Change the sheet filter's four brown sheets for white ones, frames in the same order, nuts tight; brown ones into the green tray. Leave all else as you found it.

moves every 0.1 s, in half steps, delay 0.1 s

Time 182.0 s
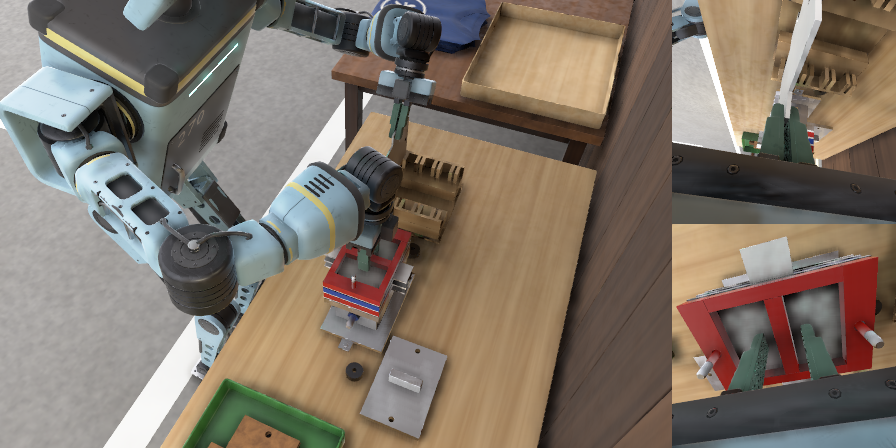C549 R510712412500600500540500592036e450654363 L524699483483585450592495460003e506692570

R500446502 L478432450482496457500
R497412495500498500500 L486436430481492453500
R489394485500492500500e486442489 L498440414483488454500
R474394466502482500500 L504444405485486456500
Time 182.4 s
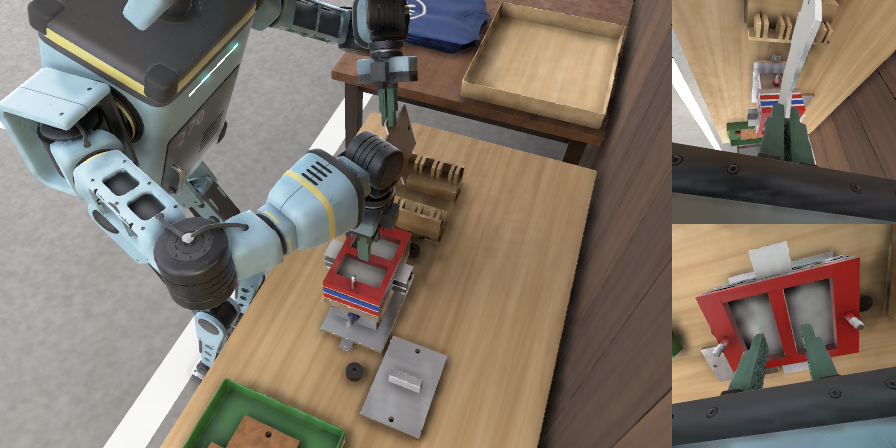C549 R509699411500600500538500592036e449645362 L521685471513579440586461467003e511690560

R459406444502472500500 L503448400485486456500
R453428441500470500500 L492464400483488454500
R461450451500474500500 L475486403482492449500
R474470468500482502500 L458514409481500447500
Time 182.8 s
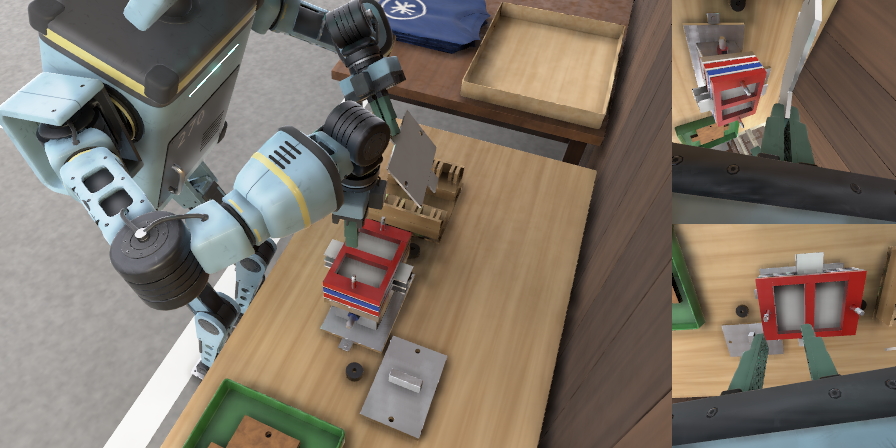C549 R501680400501600500520500598036e438639354 L520676449544561434569430481003e514690541

R484482480500488502500 L442536418480508449500
R492488488 L432554424482512449500
R495494493500496500500 L430560426482512447500
R497498495 L432562424482512447500
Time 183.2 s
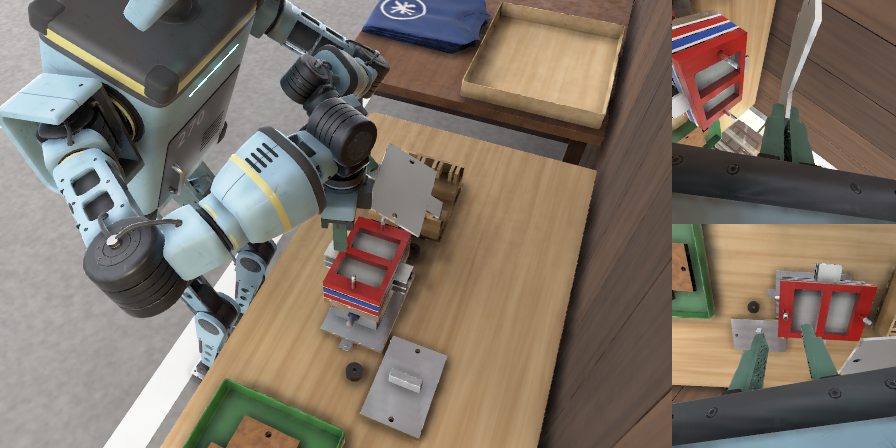C549 R498676396500600500512500599036e435638353 L507684431558531424536407490003e506702533

L436562425484512450500
L449556442488510459500
L472546470493506476500
L492532490496504491500
